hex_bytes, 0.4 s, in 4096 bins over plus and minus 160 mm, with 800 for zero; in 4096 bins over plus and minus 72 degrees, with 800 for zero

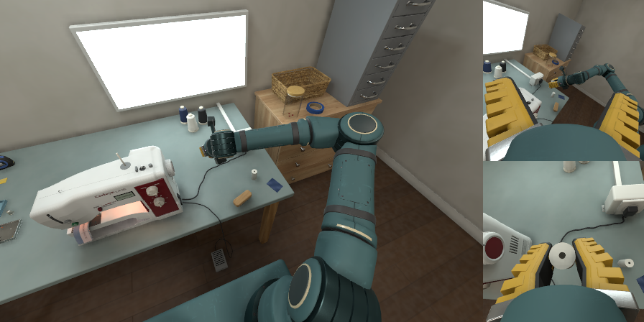R -116 507 508, -34 70 62, 87 0 49, 23. L -459 186 204, 69 7 72, 71 -25 -65, 87. Camera 794, 0 75 66, 100 0 0

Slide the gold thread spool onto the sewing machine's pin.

B114F262F8AD7FF74FF2A800800800800800800009
